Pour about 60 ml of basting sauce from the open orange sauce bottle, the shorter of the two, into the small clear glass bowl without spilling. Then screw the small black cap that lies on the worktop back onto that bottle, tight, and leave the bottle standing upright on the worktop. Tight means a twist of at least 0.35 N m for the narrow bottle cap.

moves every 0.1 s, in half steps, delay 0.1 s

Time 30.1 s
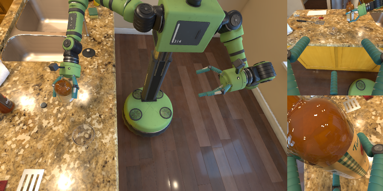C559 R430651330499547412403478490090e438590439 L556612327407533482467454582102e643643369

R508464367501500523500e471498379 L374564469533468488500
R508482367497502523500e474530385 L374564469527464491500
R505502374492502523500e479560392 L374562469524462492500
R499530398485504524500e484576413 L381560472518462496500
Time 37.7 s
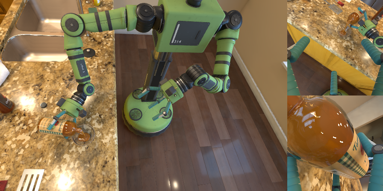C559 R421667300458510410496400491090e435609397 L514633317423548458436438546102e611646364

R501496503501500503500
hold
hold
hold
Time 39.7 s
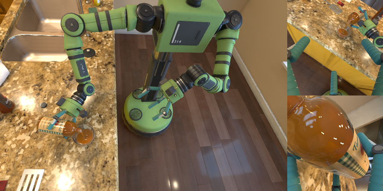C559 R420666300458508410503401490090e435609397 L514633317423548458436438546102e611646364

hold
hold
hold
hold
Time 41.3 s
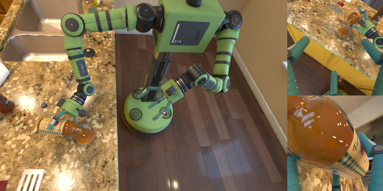C559 R421669300460513409486401492090e434609397 L514633317423548458436438546102e611646364

R518512500494500452500
R521506499494498452500
R522500500494498452500
R525492499495498453500
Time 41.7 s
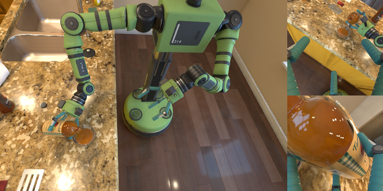C559 R425671300466522409456410495090e434608399 L514633317423548458436438546102e611646364

R525488499496500455500
R521488499496500469500
hold
hold
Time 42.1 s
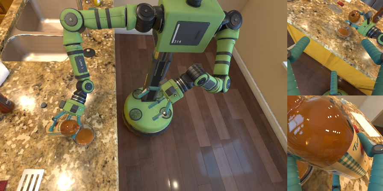C559 R428670299470526408439421497090e434607401 L514633317423548458436438546102e611646364

hold
R499498502500500500500
hold
hold
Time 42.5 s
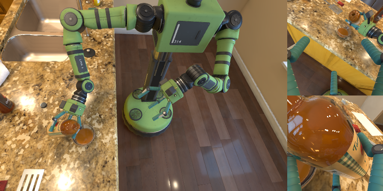C559 R428670299471526408438421497090e434607401 L514633317423548458436438546102e611646364

R502496501
hold
hold
hold
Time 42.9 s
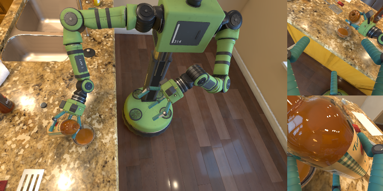C559 R428670299471526408438421497090e434607401 L514633317423548458436438546102e611646364

hold
hold
R502494501498500495500
R504488502498500486500
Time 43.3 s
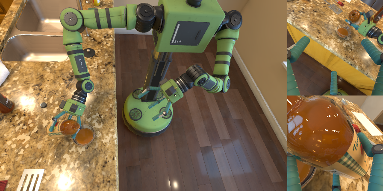C559 R428670299471526408438422497090e434607401 L514633317423548458436438546102e611646364

R506480501498500474500
R506472501496500464500
R508466502494502459500
R508462506494502456500e498490539
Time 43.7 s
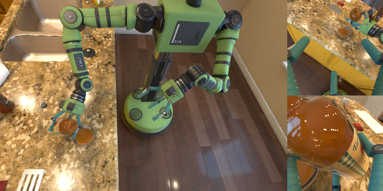C559 R429667299475529408427432499090e433605405 L514633317423548458436438546102e611646364

R501464525492502455500e496492552 Le498502499
R494470546487504455500e496494568 Le497502501
R494486576485504456500
R506500593482506457500
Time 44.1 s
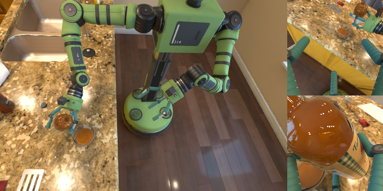C559 R429662303481530407412453503090e432603414 L514633316423548458436438546102e611646364

R532518598485504456500
R561528590488500453500
R586536578495496453500 L503500499
R593538569501492455500e501488521
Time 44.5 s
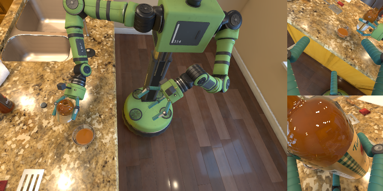C559 R434665319486526405403477508090e433603425 L514633317423548458436438546102e611646364

R581540556506492463500e497484496
R564542542506492471500e496482473 Le502496501
R539544525e498492456
R520542510e496500451
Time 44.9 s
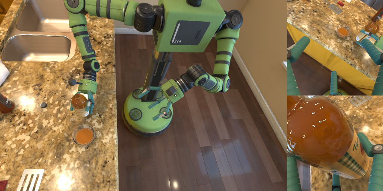C559 R447672328496530405400498504090e433601423 L514633317423548458436438546102e611646364

R505530503e498504461
R502518501e500500473
hold
R501500503
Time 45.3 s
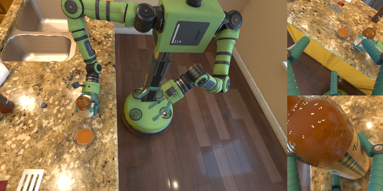C559 R448677328497530405400500503090e432601417 L514633316423548458436438546102e611646364

hold
hold
hold
hold
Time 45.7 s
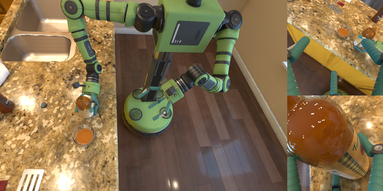C559 R448677328497531405400500503090e432601417 L514633317423548458436438546102e611646364

R502498501
hold
hold
hold
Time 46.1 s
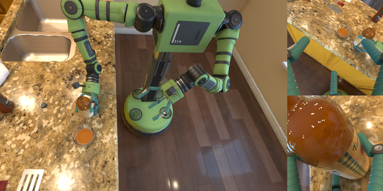C559 R448677328497531405400500503090e432601417 L514633317423548458436438546102e611646364

hold
hold
hold
hold
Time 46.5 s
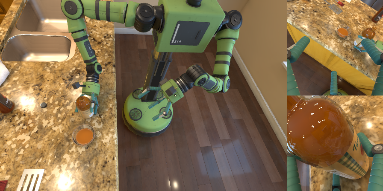C559 R448677328497531405400500503090e432601417 L514633317423548458436438546102e611646364

hold
hold
hold
hold
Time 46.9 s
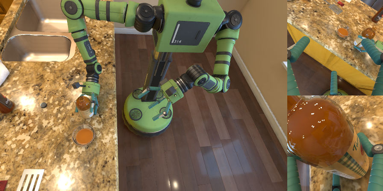C559 R448677328497531405400500503090e432601417 L514633317423548458436438546102e611646364

hold
hold
R500500500500500500512
hold
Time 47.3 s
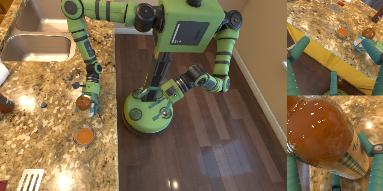C559 R448677328497530405400500503095e432601417 L514633317423548458436438546102e611646364

R501502503
hold
R500502504
R499496515 L498504504497502501500
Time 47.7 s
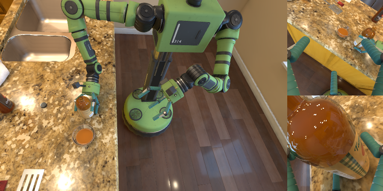C559 R448677328497530405400500503102e432601417 L514633317423548458436438546102e611646364

R500490531 L498510508491504500500
R503482556 L496518516483508498500
R502476575 L494526520477512497500
R497468589504498505500 L492536528468516497500
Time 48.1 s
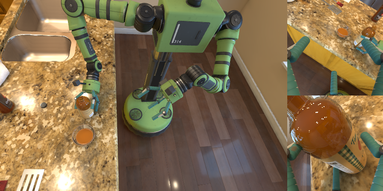C559 R448675334497531405400500503102e433598423 L513635318422546457437441551102e613648365

R487464595512496511489 L491544531460522495500
R465454592529492526500 L490550536454526494500
R444448586544486541479 L491552538452530493500
R419444569558480553500 L491552538453532491500
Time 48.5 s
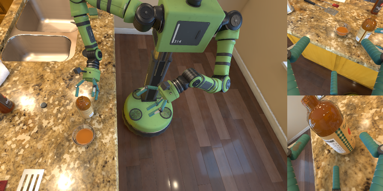C559 R445669349496539408400491501085e438584437 L512642323418538457443457570102e618652369

R408448547564476554491 L493552535454534489500
R409460518559474547500e539430520 L495544527460530490500
R415474499553476537500e516500538 L495536518468526492500
R418482489547480531489e498544539 L495530513474522493500
